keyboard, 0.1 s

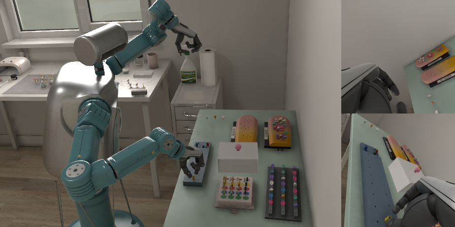R 4 830 1163, 5 100 3, 84 -6 55, 4, tips 15 32 124, 16 60 125, 6 44 74. L 29 543 1617, 0 100 0, -100 0 -9, 7, tips 18 -31 106, 18 -63 108, 7 -43 74. Base. Camera 879, -4 45 89, 100 9 0

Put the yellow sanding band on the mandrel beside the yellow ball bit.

R> f4 thumb 0 -1 1 index 0 1 1 middle 0 0 1
